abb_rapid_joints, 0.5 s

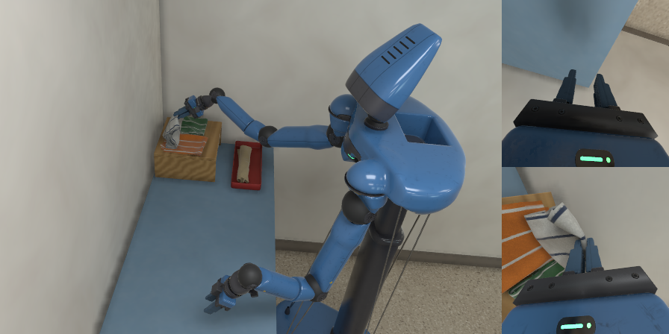R joints 36 58 55 32 -65 54, 781 -586 1147, 83 0 -55, 55 0 83, 10. L joints 27 10 120 21 -102 -15, 525 353 985, 53 -12 -84, 0 99 -14, 35. Torso joints 684. Base. Camera 471 1289 2245, -3 -81 -59, -100 -3 9
T_ROB_R: MoveAbsJ [35.8,57.6,54.5,32.4,-65.2,53.6], vmax, fine, tool0;
T_ROB_R: g_MoveTo 9.6;
T_ROB_L: MoveAbsJ [26.5,9.7,120.2,20.5,-102.2,-15.1], vmax, fine, tool0;
T_ROB_L: g_MoveTo 35.4;
Set_torso [684.1];
Set_base [0.0,0.0,0.0];

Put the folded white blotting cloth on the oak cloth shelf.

T_ROB_R: MoveAbsJ [37.1,52.6,61.4,30.7,-70.2,54.5], vmax, fine, tool0;
T_ROB_R: g_MoveTo 7.1;
Set_base [-0.1,0.0,0.0];
